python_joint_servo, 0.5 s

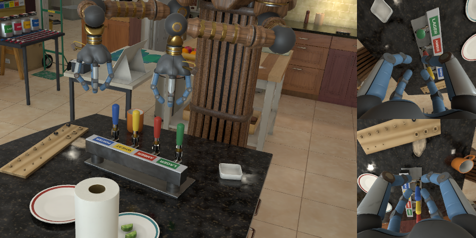R joints 43 91 -85 84 -90 95 92, 779 -277 298, 0 0 -100, -63 78 0, 41, tips 0 -31 179, 30 0 179, 0 30 179, -30 0 179. L joints 24 93 -85 82 92 -96 -97, 763 59 314, -1 0 -100, 91 41 -1, 43, tips 0 32 178, 31 0 179, 0 -31 179, -31 0 179. Torso joints 479. Base. Camera 2074 653 860, -85 -36 -40, -42 90 8
right.servo_j([0.753, 1.584, -1.476, 1.475, -1.571, 1.665, 1.613])
right.gripper.move(0.041)
right.move_thumb(0.000, -0.031, 0.179)
right.move_index(0.030, 0.000, 0.179)
right.move_middle(0.000, 0.030, 0.179)
right.move_ring(-0.030, 0.000, 0.179)
left.servo_j([0.424, 1.615, -1.478, 1.435, 1.602, -1.670, -1.701])
left.gripper.move(0.043)
left.move_thumb(0.000, 0.032, 0.178)
left.move_index(0.031, 0.000, 0.179)
left.move_middle(0.000, -0.031, 0.179)
left.move_ring(-0.031, 0.000, 0.179)
torso.move(0.479)
base.move(0.000, 0.000, 0.000)

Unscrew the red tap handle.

right.servo_j([0.752, 1.585, -1.476, 1.475, -1.570, 1.666, 1.608])
right.gripper.move(0.042)
right.move_index(0.031, 0.000, 0.179)
left.servo_j([0.346, 1.607, -1.499, 1.356, 1.584, -1.648, -1.713])
left.move_index(0.031, 0.000, 0.178)
left.move_middle(0.000, -0.031, 0.178)
left.move_ring(-0.031, 0.000, 0.178)
